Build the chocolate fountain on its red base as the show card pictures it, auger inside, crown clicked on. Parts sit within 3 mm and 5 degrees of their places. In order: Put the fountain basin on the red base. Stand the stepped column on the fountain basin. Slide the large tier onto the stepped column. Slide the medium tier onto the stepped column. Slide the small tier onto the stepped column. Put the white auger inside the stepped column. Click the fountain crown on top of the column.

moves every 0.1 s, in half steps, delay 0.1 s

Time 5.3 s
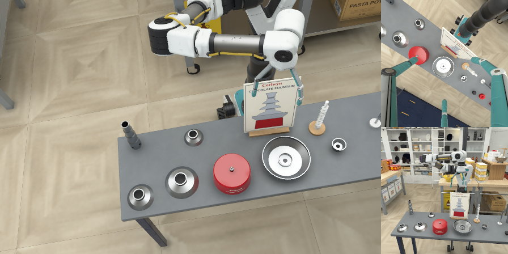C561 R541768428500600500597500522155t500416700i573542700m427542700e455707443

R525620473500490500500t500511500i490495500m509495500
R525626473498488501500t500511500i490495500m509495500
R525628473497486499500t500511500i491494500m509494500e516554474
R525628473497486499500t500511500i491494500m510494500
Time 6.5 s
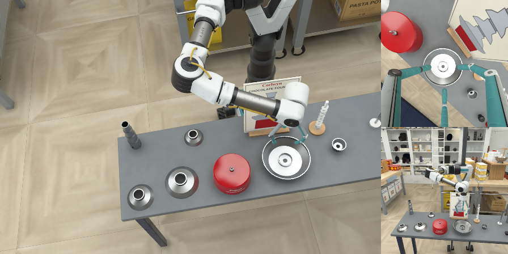C561 R553836413499600501589500545083t500452700i542524700m458524700e469739429

R517626481497492499500
R515612484497494499500
R512598488
R507572492
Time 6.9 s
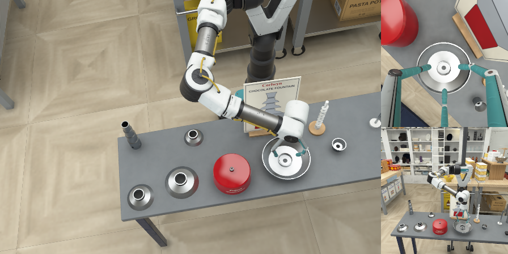C561 R555856409500600500587500548082t500453700i542524700m459524700e474750427

R505550497
R503528501
R504514503
hold
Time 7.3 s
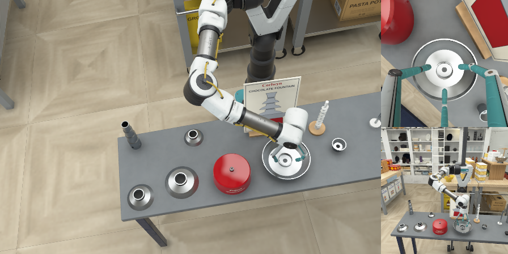C561 R555863409500600500587500549082t500453700i542524700m459524700e476754427

R501500502
hold
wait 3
R503496505
hold
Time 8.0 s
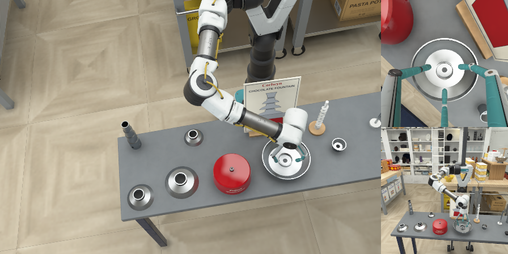C561 R556863409500600500587500549082t500453700i542524700m459524700e476755427

hold
hold
hold
R503510501t500505500i496497500m504497500
R504522500501500502500
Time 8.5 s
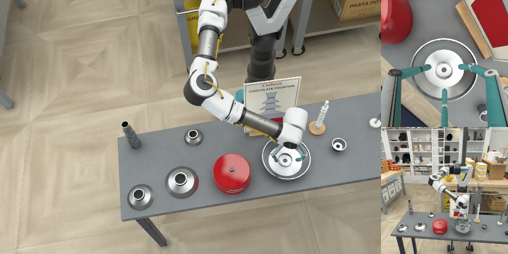C561 R556863409500600500587500549080t500454700i541523700m460524700e476755427

R506534499t500505500i496498500m504497500e515516499
R505536502t500505500i495498500m504497500
R504536503t500505500i495498500m505498500
R504532503t500505500i496497500m505498500
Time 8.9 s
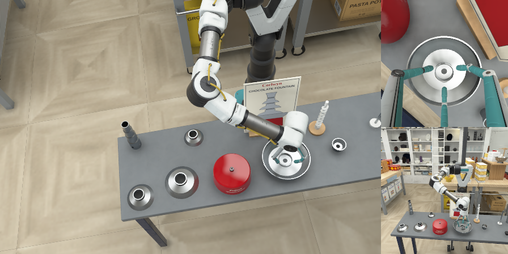C561 R556869409499600500587500549068t500461700i535521700m464520700e478757427

R501526502t500505500i496497500m505498500
R501518502t500505500i496497500m505497500
R502510504t500501500i495498500m504497500
Ri495498500m500499500
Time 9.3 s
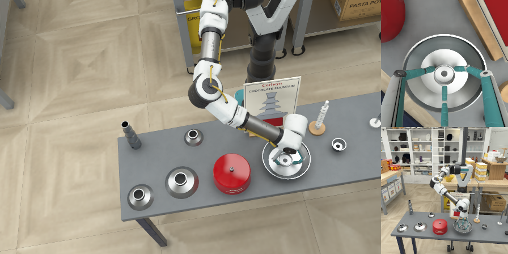C561 R556873409499600500587500549059t500464700i530517700m469518700e480760427

Rt500508498i492496498m508495498
Rt500521495i479488494m523487493
Rt500531491i466480487m537479487
Rt500533490i463478485m539477485
R501490502m539476485
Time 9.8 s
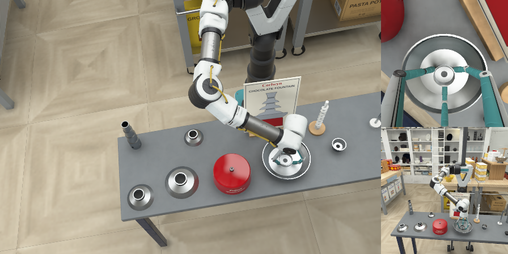C561 R556874409500600500587500549055t500466699i528517699m470518699e480760427

R498474501t500531491
R488450494i464477485
R475424485
R458400478m538474484
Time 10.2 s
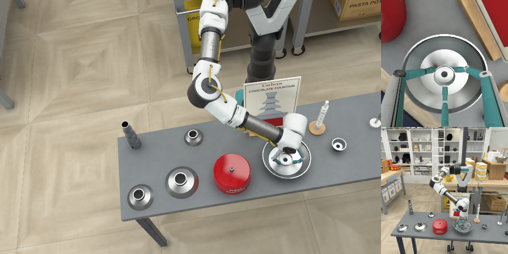C561 R555869408500600500587500549054t500467698i528517699m471519699e477756427

R447386472
R432384470
R419388470
R404402471e406452534
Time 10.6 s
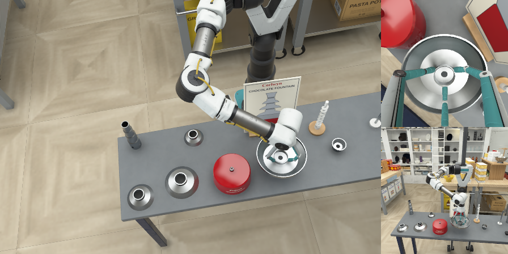C561 R547854404500600500587500549054t500467698i528517699m471519699e468749429

R388418474e402456541
R377438479
R369454481
R365472483
